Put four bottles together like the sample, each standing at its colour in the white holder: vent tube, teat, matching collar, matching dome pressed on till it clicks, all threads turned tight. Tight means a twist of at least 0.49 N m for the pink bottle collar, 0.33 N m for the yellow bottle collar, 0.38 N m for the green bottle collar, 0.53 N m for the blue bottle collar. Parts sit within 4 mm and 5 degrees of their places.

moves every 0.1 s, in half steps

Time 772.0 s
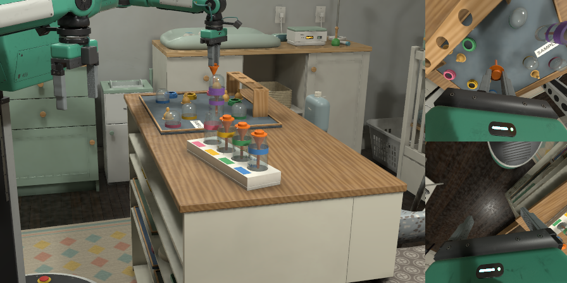C518 R427576556500600501533499594110e361532491 L499592774500600500446500416023e410530805

L498438406500506500500
L498440408500508500500
L496440408500508500500
L496440408500506500500
L498438406500506500500
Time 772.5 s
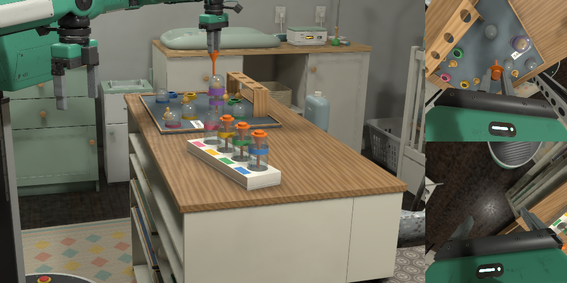C518 R427576556500600501533499594110e361532491 L499577750500600500440500420023e420532802

L498440406498506500500
L498446404498506500500
Re502500502 L498462400500508500500e576502464
L498478392500508500500
L498496390500508500500
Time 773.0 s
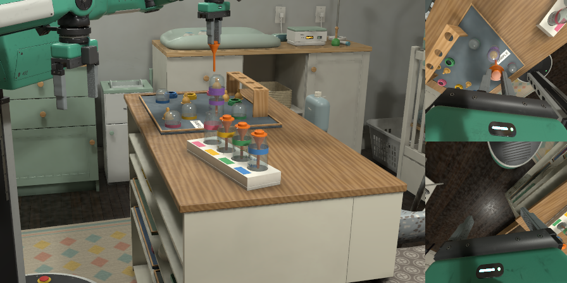C518 R427576556500600501533499594110e361532491 L499567724500600500435500424023e438533794

L498508390500508500500
L498516392500508500500e576502448
L496520392498508500500e572498444
L496518392498508500500e572502436
L498518392498508500500e572506430
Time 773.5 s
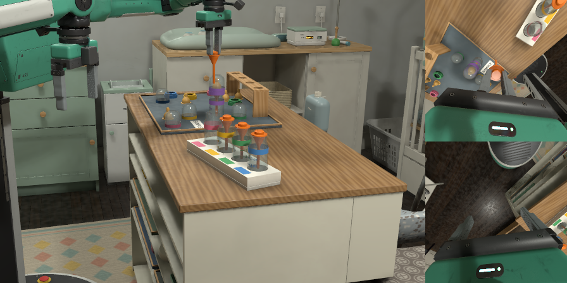C518 R427576556500600501533499594110e361533491 L499571695500600500430500429023e457535780

L498518392500508500500e570508424
L498520392500508500500
L498520392498508500500
L498520394498508500500
L498518398498508498500
